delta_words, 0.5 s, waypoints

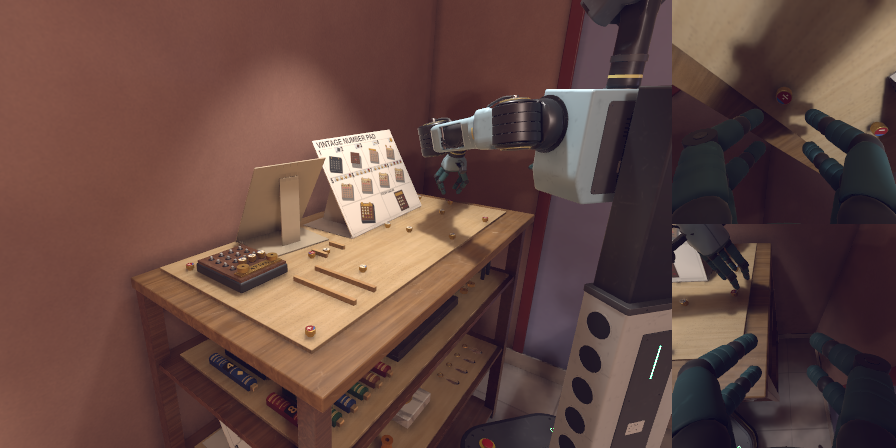R 700 269 1353, -60 61 53, 66 0 75, 49, tips 19 -32 131, 19 32 131, -19 32 131, -19 -32 131. L 420 354 1427, -2 97 24, -100 0 -9, 38, tips 19 27 131, 19 -27 131, -19 -27 131, -19 27 131. Base. Camera 418, 0 33 95, 100 0 0

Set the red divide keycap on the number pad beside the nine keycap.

R right 0 tipright 1 close 1i500500500m500500500r500499500 L down 34 near 1 cw 2 close 15t500492500i500509500m500509500r500492500 B500500500
